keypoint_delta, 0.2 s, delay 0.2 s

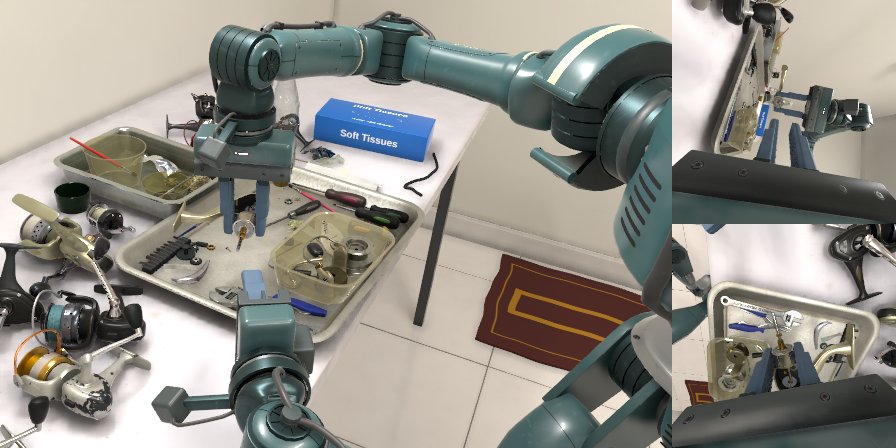R -70 420 694, 3 100 1, -100 3 4, 28. L -45 410 544, -21 0 98, 0 -100 0, 16. Camera 530, 5 51 86, 99 -10 0

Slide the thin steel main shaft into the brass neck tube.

R493525571484499491543499505 L500500497500499501500499501
